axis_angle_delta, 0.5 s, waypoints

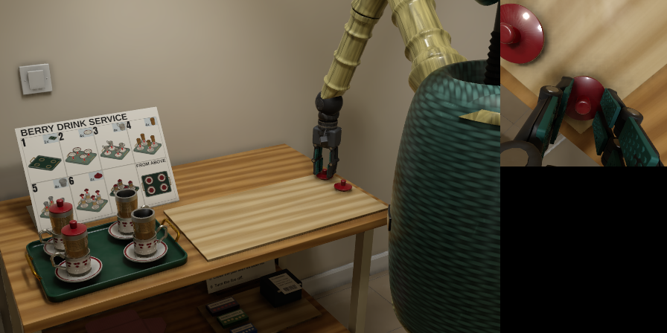R 371 -792 40, 1 0 -100, 94 -35 1, 36. Base. Camera 269 997 809, 18 -90 -39, -98 -19 0

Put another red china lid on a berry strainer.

position: 0.0 0.4 0.3; rotation: -1.00 0.08 -0.01 0.4; gripper: 0.9
base: 0.0 0.0 0.0
